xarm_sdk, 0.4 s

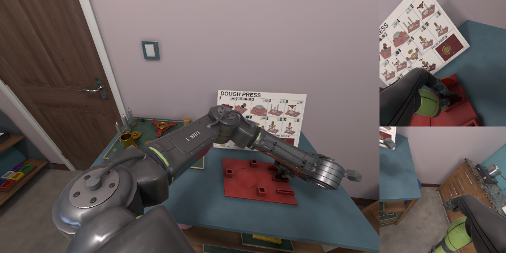R 423 -296 251, 0 0 -100, 100 0 0, 96, tips 15 -12 123, 21 106 124, 4 106 125, -13 107 122, -28 104 102. L 589 91 62, 8 8 -99, -72 -68 -11, 0, tips 15 -40 124, 24 -53 125, 7 -53 125, -10 -43 56, -22 -42 51. Base. Head 51 38. Camera 78 65 573, 50 61 -62, 77 -63 0
right.set_servo_cartesian([422.8, -296.0, 250.8, -179.9, -0.1, 90.0])
right.set_gripper_position(850)
right.move_thumb(15.0, -12.0, 123.1)
right.move_index(21.1, 105.6, 124.2)
right.move_middle(4.0, 106.3, 125.3)
right.move_ring(-12.5, 106.7, 121.6)
right.move_little(-28.1, 104.4, 102.2)
left.set_servo_cartesian([588.6, 90.9, 62.1, -173.5, 0.0, -46.5])
left.set_gripper_position(0)
left.move_thumb(14.9, -39.7, 123.8)
left.move_index(23.8, -52.8, 125.5)
left.move_middle(6.7, -53.0, 125.0)
left.move_ring(-9.8, -42.9, 55.6)
left.move_little(-21.8, -41.7, 50.6)
base.move(0.0, 0.0, 0.0)
head.move(50.8, 38.1)

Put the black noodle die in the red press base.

right.set_servo_cartesian([422.7, -296.0, 250.9, -179.9, 0.0, 90.0])
left.set_servo_cartesian([588.0, 91.0, 56.4, -173.5, -0.1, -46.5])
left.move_thumb(18.1, -63.2, 112.8)
left.move_index(20.5, -39.6, 119.7)
left.move_middle(4.9, -42.7, 119.6)
left.move_ring(-9.9, -42.3, 55.9)
left.move_little(-21.4, -41.7, 50.9)
base.move(-0.2, 0.1, 0.0)
